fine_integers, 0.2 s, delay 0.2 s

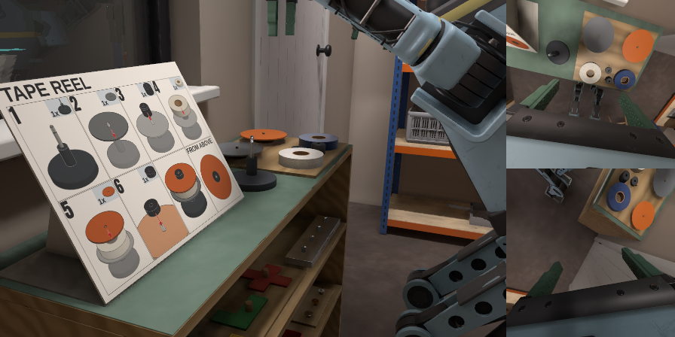R 346 -386 290, 14 24 -96, 71 65 26, 110. L 478 69 323, 0 0 -100, 0 -100 0, 110. Base. Camera 100 1162 339, 36 -89 -29, -93 -38 1
34551,-38639,28962,12324,28198,4305,11000,47765,6892,32275,31408,0,6,11000,0,0,0

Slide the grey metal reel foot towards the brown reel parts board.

34800,-40128,24905,16079,27155,6217,11000,47786,6902,32268,31411,0,4,11000,-2,16,0
